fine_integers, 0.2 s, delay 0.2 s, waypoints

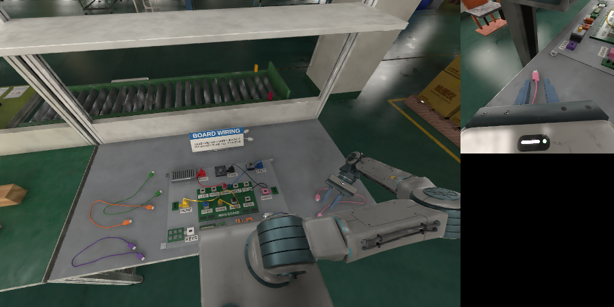R 223 -333 53, -52 64 -57, 77 64 1, 27. Base. Camera -3 138 802, 60 -10 -79, -16 -99 0
22321,-33286,5301,-9447,-20120,-5008,2740,0,0,0

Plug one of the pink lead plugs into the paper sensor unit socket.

22321,-33286,4701,-8852,-19876,-4968,2740,17,0,5
